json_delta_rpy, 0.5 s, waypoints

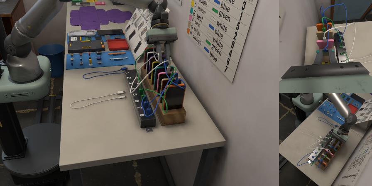R 628 -367 176, 0 -64 -76, -100 0 0, 19. Base. Camera 335 -1148 621, 20 78 -59, 97 -22 4

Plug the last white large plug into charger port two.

{"arm": {"position": {"x": -1.9, "y": 15.3, "z": 26.0}, "rotation": {"roll": 0.3, "pitch": 0.1, "yaw": -0.1}}, "base": {"forward": 0.0, "left": -0.3, "turn_left": 0.0}}
